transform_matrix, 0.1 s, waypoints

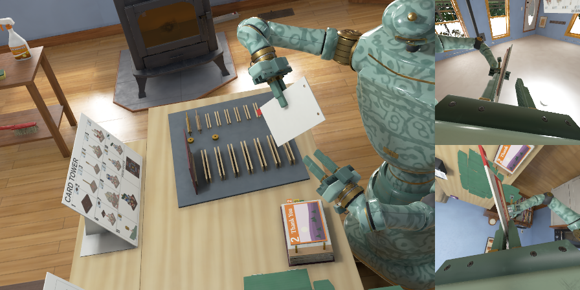R 509 -109 422, 21 75 -63, -94 -2 -34, 6. L 544 22 322, -3 -95 32, 96 5 26, 36. Base. Camera 1203 674 1257, -37 -64 -67, -77 62 -16
right matrix: 0.266 -0.941 0.210 0.509 -0.666 -0.022 0.745 -0.109 -0.697 -0.338 -0.633 0.422; gripper: 0.006
left matrix: 0.262 0.964 -0.032 0.544 -0.317 0.054 -0.947 0.022 -0.911 0.259 0.320 0.322; gripper: 0.036
base: 0.000 0.000 0.000

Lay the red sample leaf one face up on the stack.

right matrix: 0.266 -0.941 0.209 0.509 -0.665 -0.022 0.746 -0.109 -0.698 -0.338 -0.632 0.422; gripper: 0.000
left matrix: 0.304 0.944 -0.128 0.535 -0.464 0.030 -0.885 0.019 -0.832 0.328 0.448 0.341
